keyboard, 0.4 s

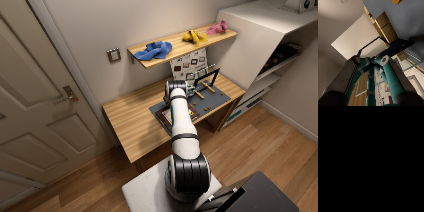R 288 798 851, 85 5 52, -52 -1 85, 11, tips 0 -12 147, 13 -4 147, 8 11 148, -8 11 147, -12 -4 148. Base. Head -32 50. Camera 911, 0 77 64, 100 0 0

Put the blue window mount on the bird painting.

> w1 x11 thumb 0 6 0 index -7 2 3 ring -2 3 -1 little 5 2 1
